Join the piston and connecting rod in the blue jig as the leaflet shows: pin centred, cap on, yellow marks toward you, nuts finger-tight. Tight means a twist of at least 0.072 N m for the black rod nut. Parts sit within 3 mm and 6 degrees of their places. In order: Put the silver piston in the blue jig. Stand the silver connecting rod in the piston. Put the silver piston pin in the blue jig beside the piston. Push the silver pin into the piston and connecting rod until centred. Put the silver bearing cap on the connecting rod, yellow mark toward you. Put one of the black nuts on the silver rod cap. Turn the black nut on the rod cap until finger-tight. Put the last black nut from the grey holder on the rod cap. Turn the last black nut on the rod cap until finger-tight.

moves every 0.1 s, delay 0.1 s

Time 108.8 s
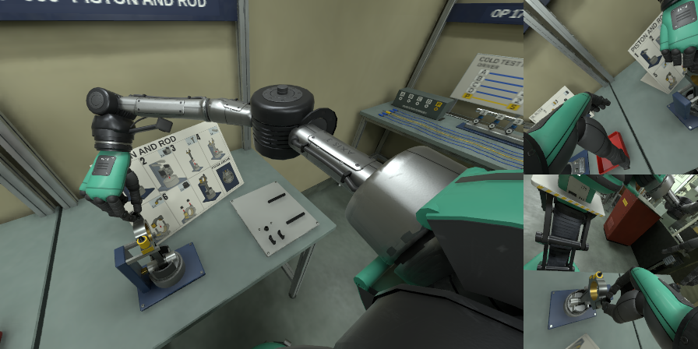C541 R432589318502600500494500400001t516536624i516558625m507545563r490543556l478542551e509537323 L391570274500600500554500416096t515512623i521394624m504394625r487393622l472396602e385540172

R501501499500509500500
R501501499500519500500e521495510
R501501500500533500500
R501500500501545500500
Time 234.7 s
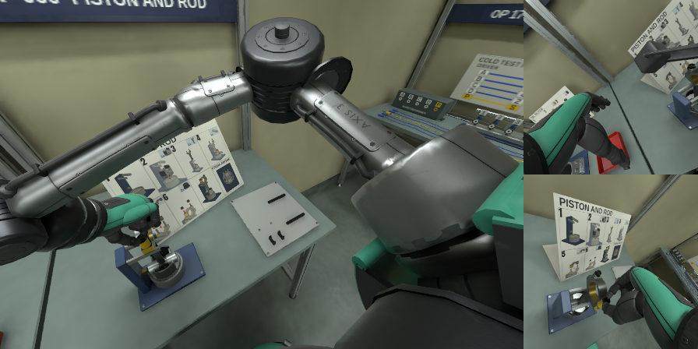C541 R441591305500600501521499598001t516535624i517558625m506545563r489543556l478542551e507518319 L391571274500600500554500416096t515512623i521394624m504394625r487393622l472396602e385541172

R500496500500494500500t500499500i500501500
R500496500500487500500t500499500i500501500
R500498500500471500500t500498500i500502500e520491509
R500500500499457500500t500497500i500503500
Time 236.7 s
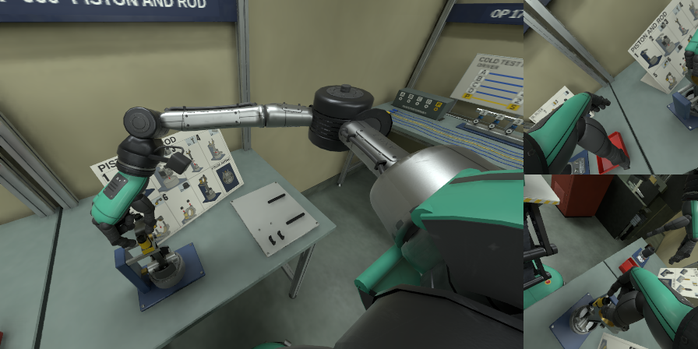C541 R441590304502600500448501415010t515529624i515565625m507543574r490540566l478539560e535538332 L391571274500600500554500416096t515512623i521394624m504394625r487393622l472396602e385541172

R500500499500468499500
R501501500501482499500e483498495
R501500500501491500500
hold
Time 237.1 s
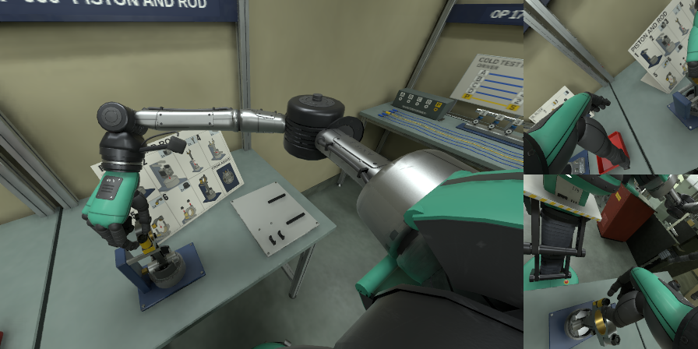C541 R441590304502600501485501401010t515529624i515565625m507543574r490540566l478539560e524541330 L391571274500600500554500416096t515512623i521394624m504394625r487393622l472396602e385540172

hold
hold
R499501499t500503500i500497500
R499501499500501499500t500504500i501496500
R499501500
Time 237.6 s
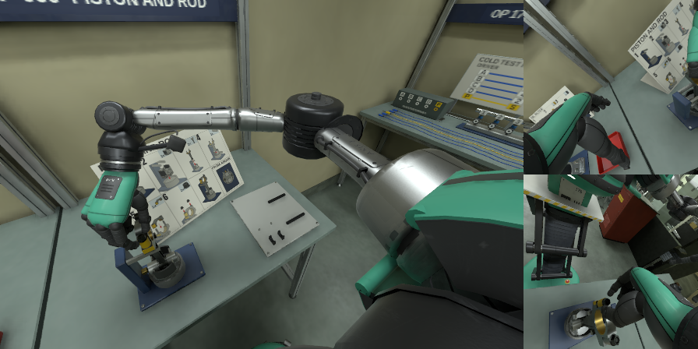C541 R441590304502600501486501401009t515530624i515564625m507543574r490540566l478539560e523541329 L391570274500600500554500416096t515512623i521394624m504394625r487393622l472396602e385541172

Rt499503500i500496500
Rt500503500i500496500
R500500499500502500500t500501500i500496500
R500500500500511500500t500502499i500497499
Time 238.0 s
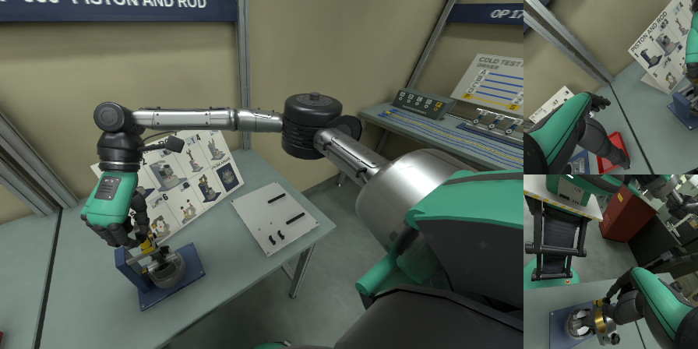C541 R441591304502600501486501401003t515533624i516560625m507543574r490540566l478539560e522541329 L391570274500600500554500416096t515512623i521394624m504394625r487393622l472396602e385541172

R500500500500520500500t501510497i502491497m500500497r500500498l501501498
R501500501500526501500t502518494i503485494r500500497
R501500500500528501500t502520493i503483493m500500497l501501497e524494506
R500500500500528501500i503482493m500500497r500500497
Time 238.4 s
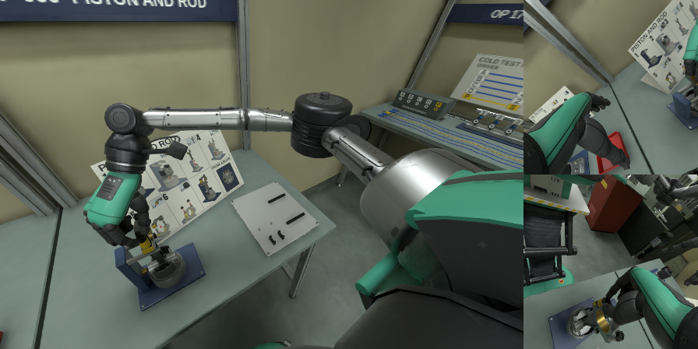C541 R441591304503600500464501407001t515535624i517558625m507544572r490540565l479540558e528541331 L391570274500600500554500416096t515512623i521394624m504394625r487393622l472396602e385541172

R500499500500526500500t503519493m500500497r500500497l501500498
R500500500500517500500m500500497r500500497l500500498
R500499500t505519493m500500497r500500497l500500498
hold
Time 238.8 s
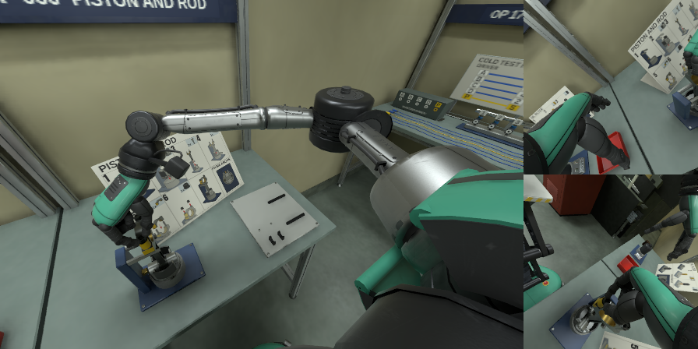C541 R441591304502600500435502424000t513535624i519557625m507544569r490540561l479540555e536539333 L391571274500600500554500416096t515512623i521394624m504394625r487393622l472396602e385541172

Rt506519493m500500497r500501497l500501498
hold
Rt503510497i500491496m500500499r500500499l500500499
Rt499500500i500499500m500500502r500499501l500499501
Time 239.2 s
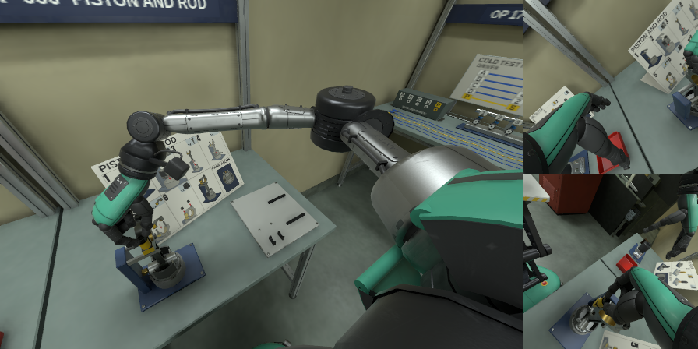C541 R441591304502600500434501425000t513535624i519557625m507544565r490541558l478541553e536539333 L391571274500600500554500416096t515512623i521394624m504394625r487393622l472396602e385541172

Rt500499500i500501500m500500502
Rt500499500i500501500r500500501
Rt500498500i500502500
Rt500498500i500503500
Rt500497500
Ri500502500r500500501l501500501
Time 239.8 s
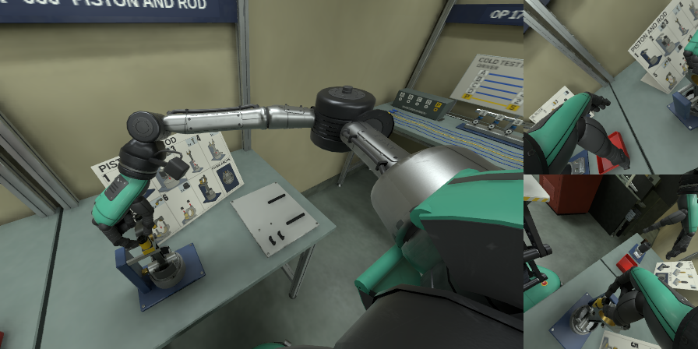C541 R441591304502600500434501425006t513532624i519561626m507544567r490540560l478540554e536539333 L391571274500600500554500416096t515512623i521394624m504394625r487393622l472396602e385541172

Rt501499500i498502500m500500503r500500502l501499502
Rt502499500i497502500m500500505l501499503
Rm500500505r500500502
Ri498501500m500500504r500500502l500500502
Rr500500502l500500502
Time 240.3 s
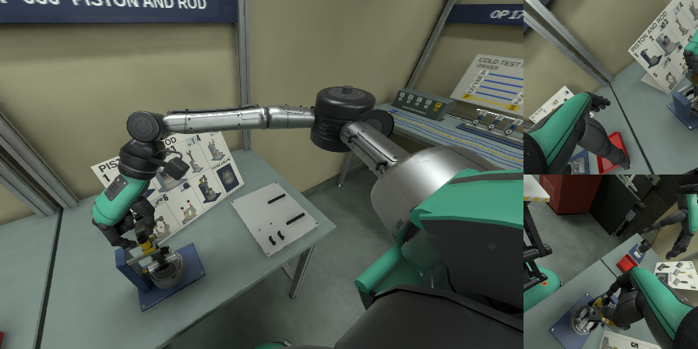C541 R441591304502600500434501425009t514530624i516564626m507544572r490540562l479539557e536539333 L391571274500600500554500416096t515512623i521394624m504394625r487393622l472396602e385541172

Rr500500502
R500500500500496500500r500500502l500500502
R500499500500488500500r500500502
R500499499500484500500
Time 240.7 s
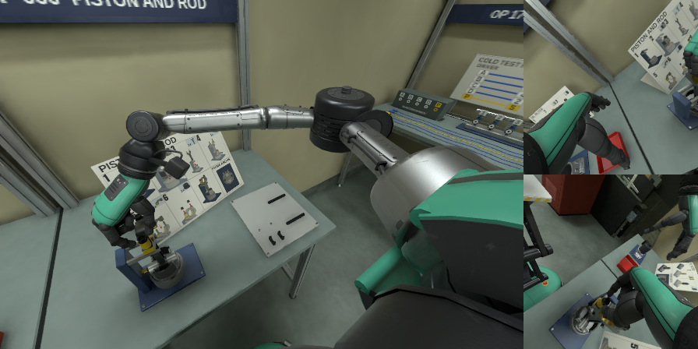C541 R441591304502600500437501422009t514530624i515564626m507543574r490540565l478539559e536539333 L391571274500600500554500416096t515512623i521394624m504394625r487393622l472396602e385541172

R500499500500486500500
R501500500500490500500
R501499500e495497499
R501499499500498500500
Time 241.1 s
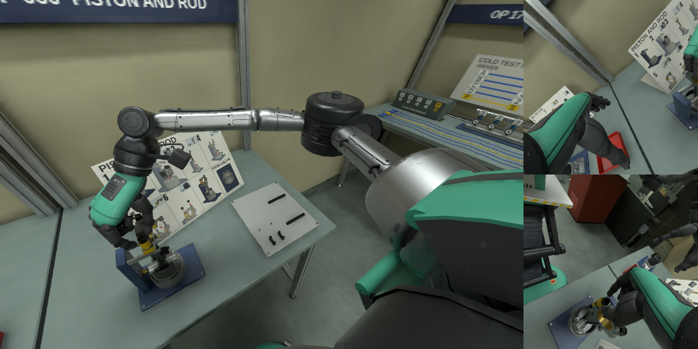C541 R441591304502600500452501412009t514530624i515564626m507544574r490540566l478539560e532541332 L391571274500600500554500416096t515512623i521394624m504394625r487393622l472396602e385541172

hold
hold
hold
hold
R500500500500494500500
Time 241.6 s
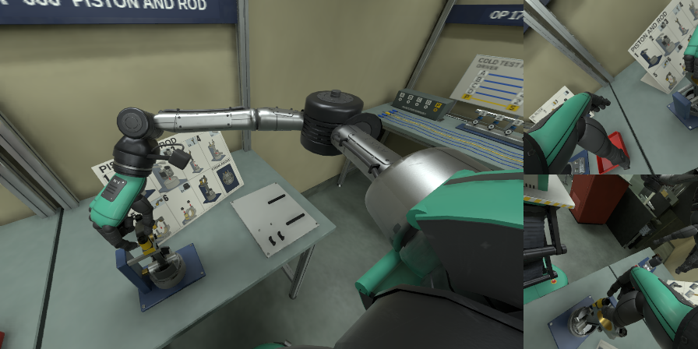C540 R441591304502600500452501412009t514530624i515564626m507544574r490540566l478539560e532540332 L391571274500600500554500416096t515512623i521394624m504394625r487393622l472396602e385541172

R500500500500488500500
R500500500500485500500
R500500500500485499500
R500500500500488499500
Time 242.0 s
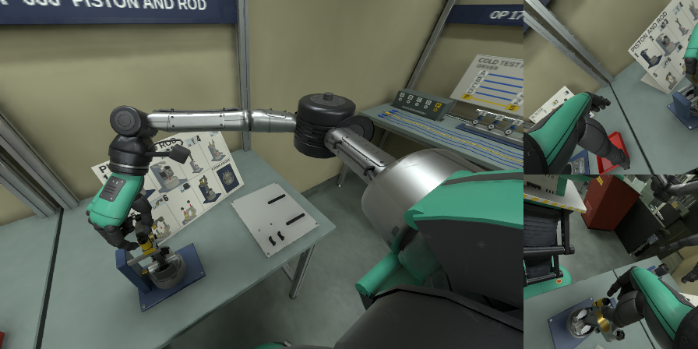C540 R441591304502600500466501406009t514530624i515564626m507544574r490540566l478539560e528541331 L391571274500600500554500416096t515512623i521394624m504394625r487393622l472396602e385541172

R500500500500492500500
R501500500500496500500
hold
hold
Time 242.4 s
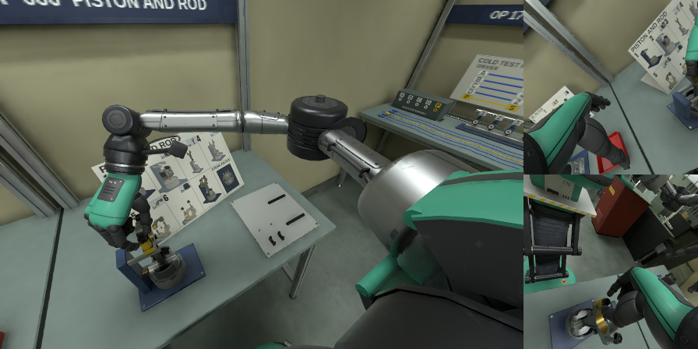C540 R441591304502600501476501403009t515530624i515564626m507544574r490540566l478539560e525542330 L391571274500600500554500416096t515512623i521394624m504394625r487393622l472396602e385541172

hold
Rt500504501i500495500
R499501500
Rt500504500i500494500
Rt500503500i501494500
Rt500501500i500497500
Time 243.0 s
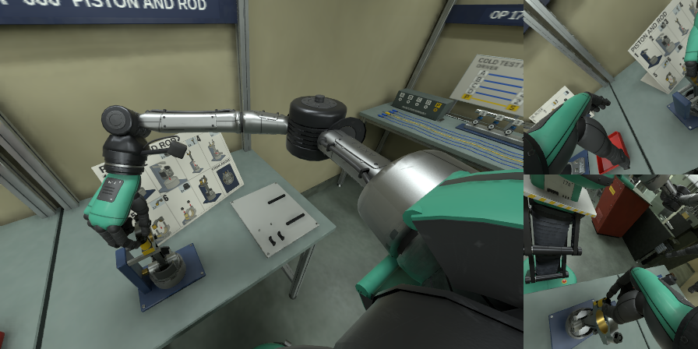C540 R441592304502600501476501403004t515533625i515560626m507544574r490540566l478539560e525542330 L391571274500600500554500416096t515512623i521394624m504394625r487393622l472396602e385541172

Rt501512496i502488495m500500499r500500499l501500499
Rt502524491i504478490m500500497r500500497l501500497
Rt504532485i506472485
Rt502524490i503479490m500500497r500500497l501500497
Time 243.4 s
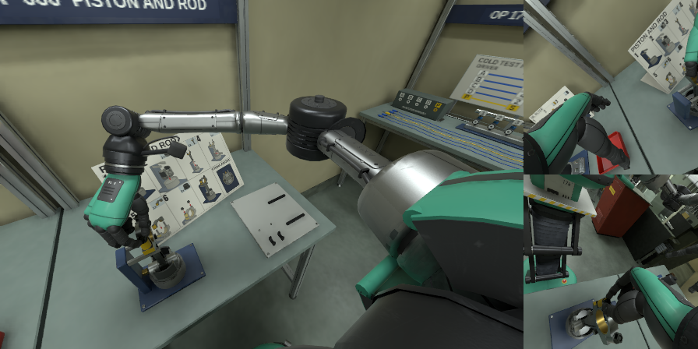C540 R441592304503600501476501403001t516535624i517557625m507544573r490540565l479539559e525542330 L391571274500600500554500416096t515512623i521394624m504394625r487393622l472396602e385541172

R501500500500501500500t501514495i500486494m500500497r500500497l501501497
R501499500500505500500t502513496i501487495m500500497
R500499500500511500500m500500497r500500497l500500498
R500500500500514500500m500500497r500501497l500500498e512496504
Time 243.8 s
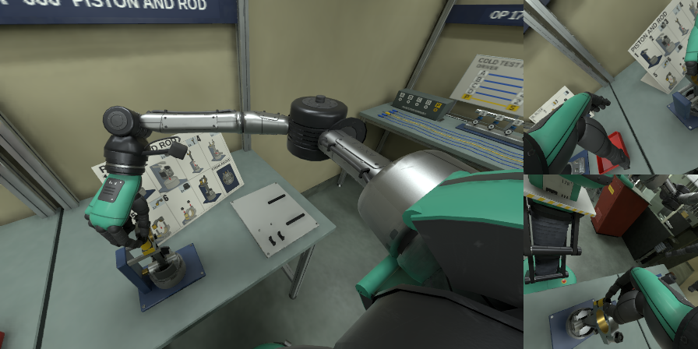C540 R441592304503600500474501403000t513535624i516558625m507544569r490540561l479540555e525542330 L391571274500600500554500416096t515512623i521394624m504394625r487393622l472396602e385541172

R500500500500515500500
R500500500500514500500t505514495m500500497r500501498l500501498
R500499500500514501500t505515495i501486495
R500500500500514501500t505514495i501487495m500501498r499501498
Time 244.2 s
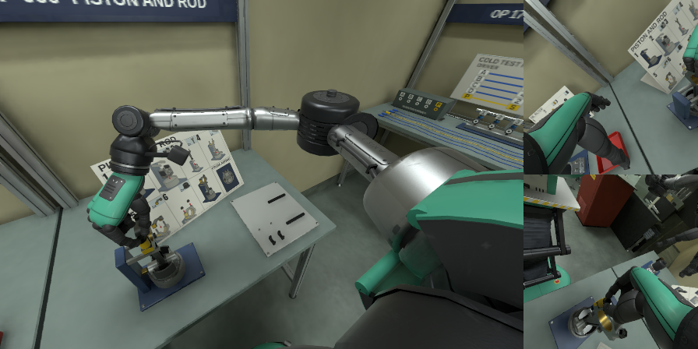C541 R441591304503600500455501411001t513535624i517557625m507544565r491541558l479540553e530540332 L391571274500600500554500416096t515512623i521394624m504394625r487393622l472396602e385541172

R500500500500515500500m500501498l500501499
R500500500500515500500r499501499
R500499500500515500500
R500499500500514500500t505514496r500502499e510492501
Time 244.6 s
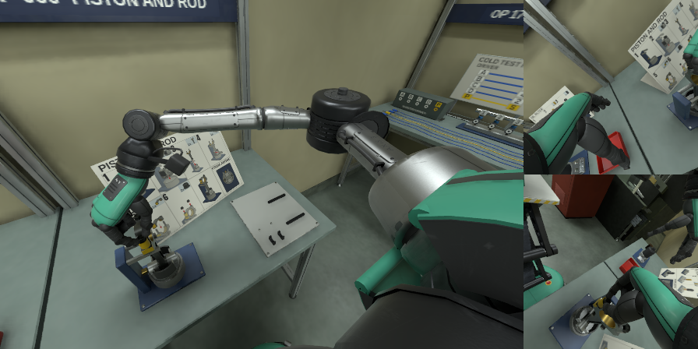C541 R441591304503600500438501421001t514535624i516557625m507545563r490542556l478541551e535539333 L391571274500600500554500416096t515512623i521394624m504394625r487393622l472396602e385541172

R500500500500514500500
R501500500501514500500
R501500500501515501500
R500499500500515501500
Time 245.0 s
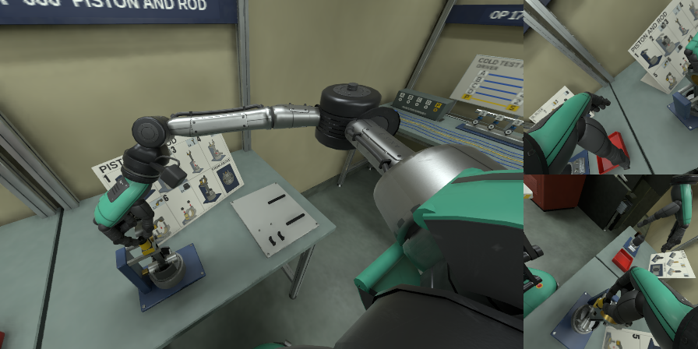C540 R441592304503600500424502435002t514535624i516557625m507545562r490543556l478541551e539537333 L391571274500600500554500416096t515512623i521394624m504394625r487393622l472396602e385541172

R500499500500515500500t507515495i502488496
R500500500500514500500
R500500500500513500500t507518493i502485494e506490500
R500499500500509500500t507521492i502482492
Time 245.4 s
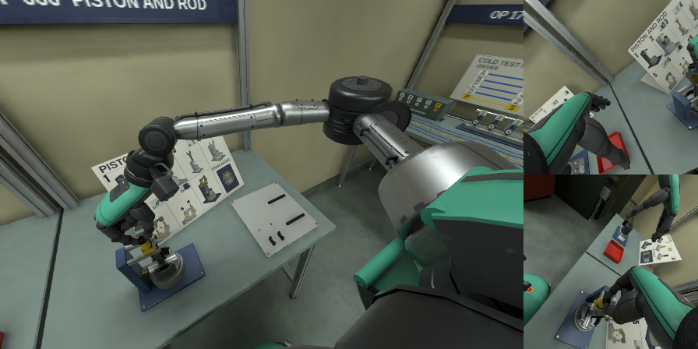C541 R441592304502600500412502452001t514535624i517557625m507545562r490543556l478541551e542535333 L391571274500600500554500416096t515512623i521394624m504394625r487393622l472396602e385541172

Rt508523491i504479491
Rt509526489i505477489
Rt509529487i505474488
Rt509530486i505473487
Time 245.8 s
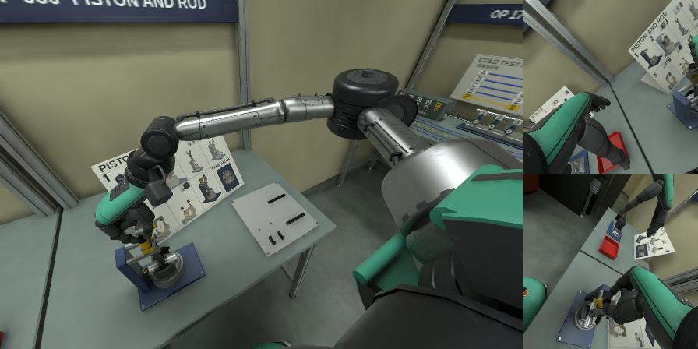C541 R441591304502600499409502459001t513535624i516557625m507545562r490543556l478541551e543532333 L391571274500600500554500416096t515512623i521394624m504394625r487393622l472396602e385541172

Rt505516495i503486495
Rt500499500i499500500
R500500500i499501500
Rt500498500i498501500
Rt501498500i499502500
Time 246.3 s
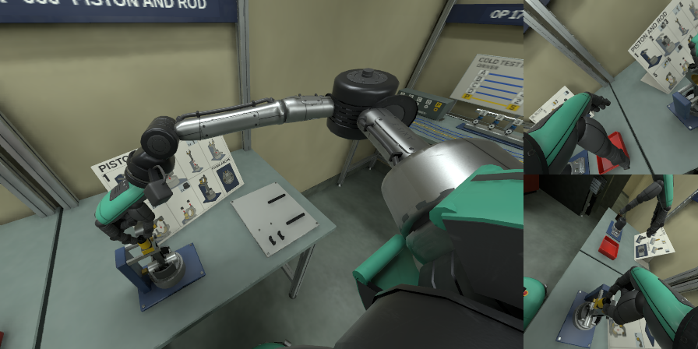C541 R441591304502600499409502459003t513533624i516559626m507545562r490543556l478541551e543532333 L391571274500600500554500416096t515512623i521394624m504394625r487393622l472396602e385541172

Rt501498500i499502499
Rt501496500i500504499
Rt500498500
Rt501499500m500500502r500499502l501498502
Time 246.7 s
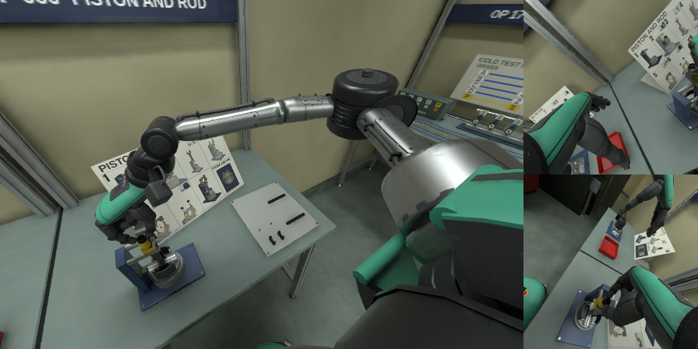C541 R441591304502600500409502459008t514530624i516562625m507545562r490543556l478541551e543532333 L391571274500600500554500416096t515512623i521394624m504394625r487393622l472396602e385541172

Rt501500500m500499507r500498506l500498505
Ri499501501m500499505r500498504l500498505
Rm499499507r500497504
Rm499500505r500499505l501500502
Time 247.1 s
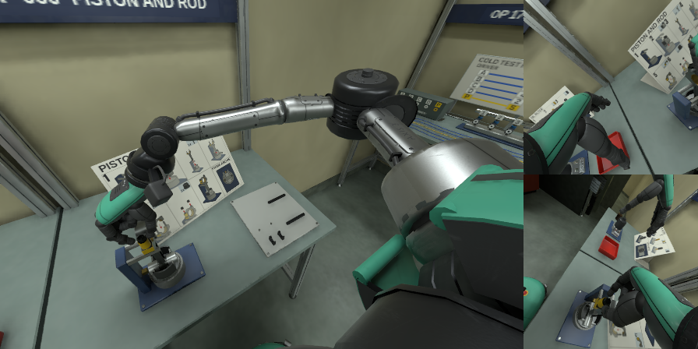C541 R441591304502600500409502459010t514530624i515564625m507544568r490541560l478539556e543532333 L391571274500600500554500416096t515512623i521394624m504394625r487393622l472396602e385541172

Rm500500505l501500502
R501499500500498500500
R501499500500495500500m500500502r500500502l500500502
R500499500500494500500
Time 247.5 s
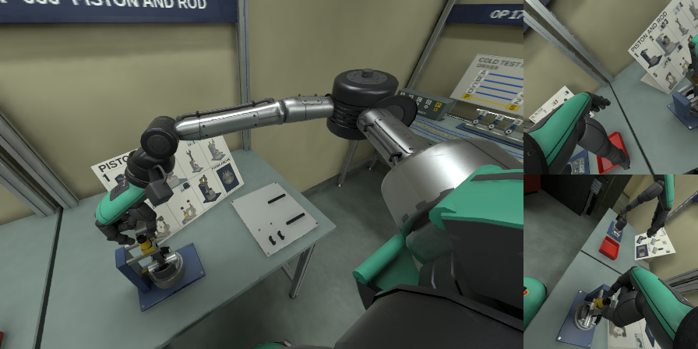C541 R441591304502600500410502457010t514529624i515565626m507543573r490540565l479539558e543533333 L391571274500600500554500416096t515512623i521394624m504394625r487393622l472396602e385541172

R500499499500495500500r500500501
R500499500500497500500
R500500500500498500500
hold
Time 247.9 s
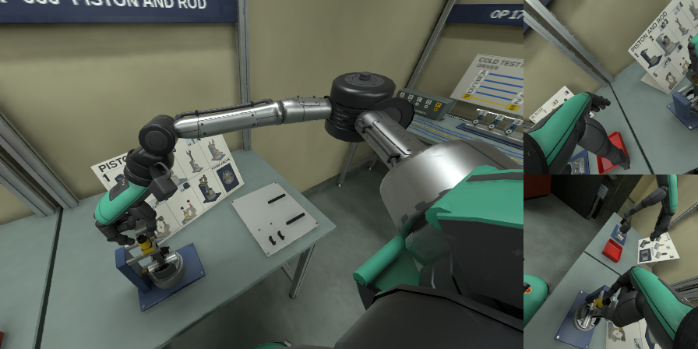C541 R441591304502600500412502452010t514529624i515564626m506543574r490540566l478539559e542534333 L391571274500600500554500416096t515512623i521394624m504394625r487393622l472396602e385541172

hold
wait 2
R500499500500495500500
R500499500500489500500
R499500500500486500500
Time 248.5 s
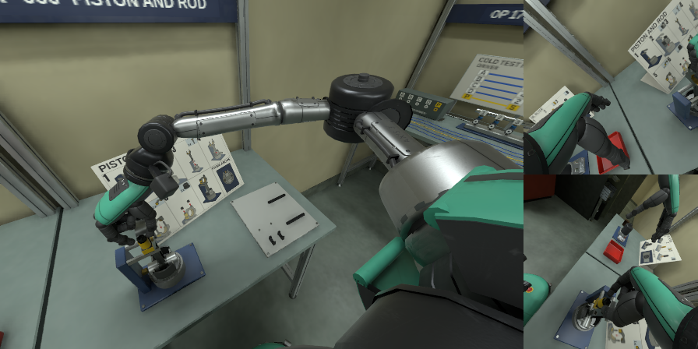C541 R441591304502600500415502448010t514529624i515564626m506543574r490540566l478539559e542534333 L391571274500600500554500416096t515512623i521394624m504394625r487393622l472396602e385541172

R499500500500487500500
R499500500500490500500
R500499500500493500500
hold
